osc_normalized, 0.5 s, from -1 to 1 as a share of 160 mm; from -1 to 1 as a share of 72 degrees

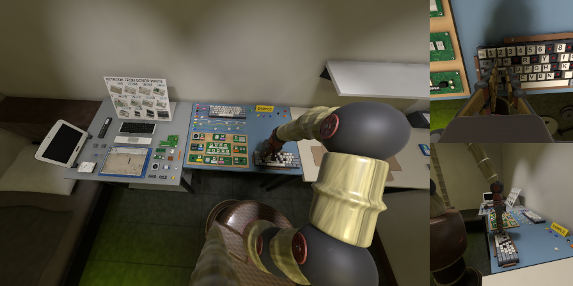R 473 100 63, 0 1 -100, 37 -93 0, 14. Base. Camera 32 222 919, 40 21 -89, 46 -89 0

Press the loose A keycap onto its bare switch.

[-0.009, 0.002, -0.030, -0.001, 0.001, 0.020, 0.85, 0.000, 0.000, 0.000]
